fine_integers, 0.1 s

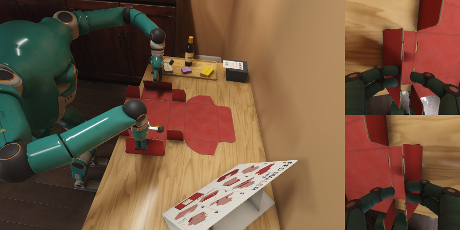R 526 -217 849, 0 27 -96, 0 -96 -27, 18, tips 0 -22 130, 12 13 127, -12 14 128. L 527 143 846, 0 -27 -96, -2 -96 27, 19, tips 0 22 130, 12 -15 128, -12 -15 129. Base. Camera 660 -677 1499, -4 68 -73, 100 8 3
52613,-21708,84935,-28651,56,-35,1846,0,-2189,12979,1152,1332,12741,-1151,1401,12801,52713,14277,84579,28637,-225,-7,1945,0,2159,12984,1152,-1488,12811,-1151,-1503,12862,0,0,0

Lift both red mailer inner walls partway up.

52619,-20024,84808,-28300,76,63,2511,0,-2200,12968,1151,2128,13266,-1152,2008,13186,52761,12974,83962,28057,-211,4,2470,0,2171,12908,1151,-2067,13297,-1152,-2035,13145,-2,0,-1
